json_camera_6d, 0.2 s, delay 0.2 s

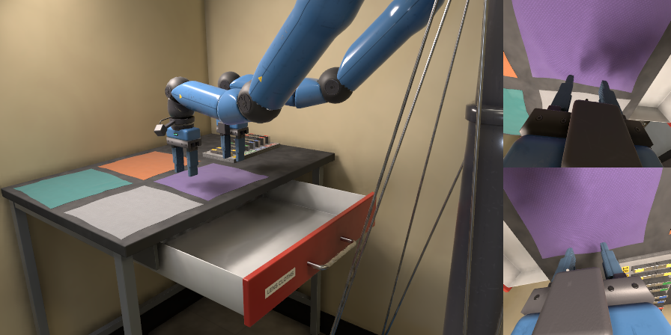R -58 -38 1346, 3 96 29, -73 -18 66, 50. L -187 6 1214, 3 96 29, 73 17 -66, 50. Base. Camera 1210, -3 -96 -29
{"right": {"position": [-0.058, -0.038, 1.346], "rotation": [-0.679, 0.233, -0.696, -0.733, -0.176, 0.657], "gripper": 0.050}, "left": {"position": [-0.187, 0.006, 1.214], "rotation": [0.678, -0.232, 0.698, 0.735, 0.175, -0.655], "gripper": 0.050}, "base": [0.000, 0.000, 0.000]}

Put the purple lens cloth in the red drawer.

{"right": {"position": [-0.057, -0.012, 1.357], "rotation": [-0.679, 0.233, -0.696, -0.733, -0.176, 0.657], "gripper": 0.050}, "left": {"position": [-0.187, 0.031, 1.225], "rotation": [0.678, -0.232, 0.698, 0.735, 0.175, -0.655], "gripper": 0.050}, "base": [0.000, 0.000, 0.000]}
